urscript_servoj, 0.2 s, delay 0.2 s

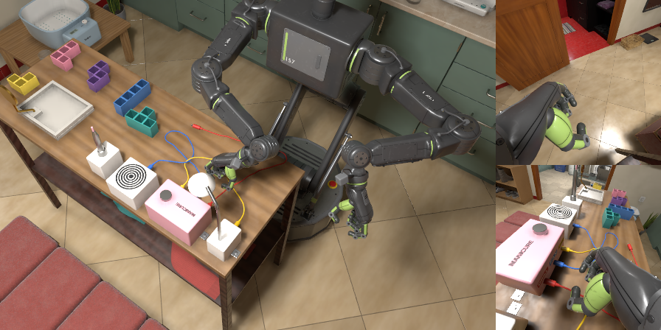R joints 86 -1 -97 72 -121 112 -6, 547 -23 91, 43 1 -90, -9 -99 -5, 16, tips 17 25 106, 17 69 108, 7 43 74, -10 41 63, -22 39 58. L joints 93 70 -94 117 -127 88 -40, 498 368 150, 44 -23 -87, -16 -97 17, 21, tips 17 -22 106, 17 -72 107, 7 -43 75, -10 -40 66, -22 -39 59. Torso joints 377. Base. Camera 1119 429 1277, -48 -29 -83, -55 83 3
servoj([1.4929, -0.0174, -1.6921, 1.2612, -2.1114, 1.9580, -0.0971]) # right
rq_move(211) # right
set_thumb([0.017, 0.025, 0.106]) # right
set_index([0.017, 0.069, 0.108]) # right
set_middle([0.007, 0.043, 0.074]) # right
set_ring([-0.010, 0.041, 0.063]) # right
set_little([-0.022, 0.039, 0.058]) # right
servoj([1.6257, 1.2260, -1.6445, 2.0482, -2.2153, 1.5359, -0.6903]) # left
rq_move(200) # left
set_thumb([0.017, -0.022, 0.106]) # left
set_index([0.017, -0.072, 0.107]) # left
set_middle([0.007, -0.043, 0.075]) # left
set_ring([-0.010, -0.040, 0.066]) # left
set_little([-0.022, -0.039, 0.059]) # left
set_torso([0.377])
set_base([0.000, 0.000, 0.0000])

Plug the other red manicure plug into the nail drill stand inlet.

servoj([1.6290, 0.0724, -1.8462, 1.4566, -1.6764, 2.0099, 0.4033]) # right
set_thumb([0.017, 0.025, 0.107]) # right
set_middle([0.007, 0.044, 0.073]) # right
set_ring([-0.010, 0.040, 0.066]) # right
set_little([-0.021, 0.039, 0.060]) # right
servoj([1.5826, 1.2258, -1.6053, 2.0471, -2.2297, 1.5410, -0.6930]) # left
set_thumb([0.016, -0.021, 0.107]) # left
set_index([0.017, -0.073, 0.107]) # left
set_ring([-0.010, -0.040, 0.065]) # left
set_little([-0.021, -0.039, 0.060]) # left
set_torso([0.381])
